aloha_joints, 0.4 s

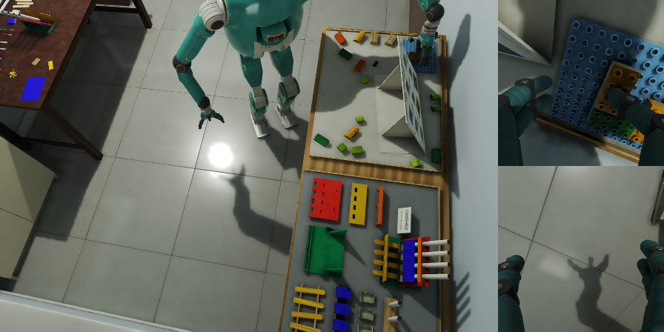R joints 8 44 -59 59 -150 18 132, 73 -419 340, 0 -1 -100, 1 100 -1, 126, tips 0 -75 146, 12 74 147, -12 74 147. L joints 94 107 -105 82 -60 51 148, 427 618 838, 19 -5 -98, -95 26 -20, 63, tips 0 40 145, 12 -40 147, -12 -40 146. Torso joints 425. Base. Camera 1325 -385 2304, -41 4 -91, 32 94 -10
[1.635, 1.870, -1.839, 1.429, -1.040, 0.893, 2.581, 0.50, 0.000, 0.040, 0.145, 0.012, -0.040, 0.147, -0.012, -0.040, 0.146, 0.143, 0.769, -1.027, 1.033, -2.619, 0.307, 2.297, 1.00, 0.000, -0.075, 0.146, 0.012, 0.074, 0.147, -0.012, 0.074, 0.147, 0.425, 0.000, 0.000, 0.000]

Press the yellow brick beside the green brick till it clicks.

[1.596, 1.837, -1.858, 1.407, -1.006, 0.841, 2.556, 0.52, 0.000, 0.043, 0.146, 0.012, -0.040, 0.147, -0.012, -0.039, 0.147, 0.139, 0.772, -1.017, 1.048, -2.630, 0.320, 2.302, 1.00, 0.000, -0.075, 0.146, 0.012, 0.074, 0.147, -0.012, 0.074, 0.147, 0.424, 0.000, 0.000, 0.000]
